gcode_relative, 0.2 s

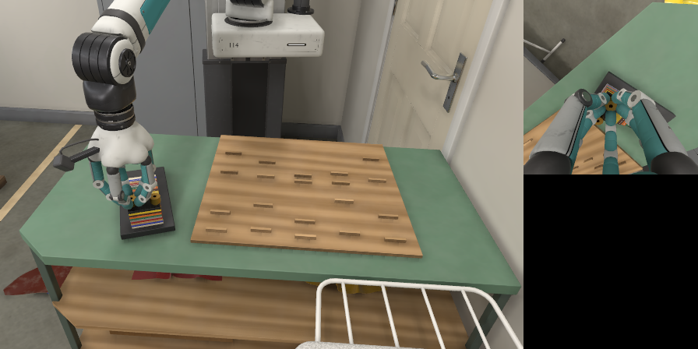R 723 -273 83, 0 0 -100, -98 18 0, 17, tips 0 -16 147, 16 -5 148, 10 13 148, -10 13 148, -15 -5 148. Base. Camera 1319 -119 540, -81 12 -57, 12 99 3

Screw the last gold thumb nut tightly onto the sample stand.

G91 G1 X1.1 Y0.1 Z0.2 A0.0 B-0.1 C8.2 S18.3
M100 (thumb) 0.0 -1.2 -0.3
M100 (ring) -1.5 0.6 -0.6
M100 (little) -1.0 -0.8 -0.4
